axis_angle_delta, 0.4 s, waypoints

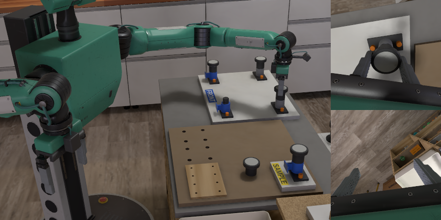R 424 -511 331, 0 0 -100, 0 100 0, 110. L 667 536 109, 0 0 -100, 21 -98 0, 54. Base. Camera 1037 -1128 942, -42 77 -48, 89 46 -5

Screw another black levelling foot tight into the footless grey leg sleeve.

right position: 0.0 0.0 0.0
left position: 0.0 0.0 0.0; rotation: 0.00 -0.01 -1.00 48.3; gripper: 4.4
base: 0.0 0.0 0.0
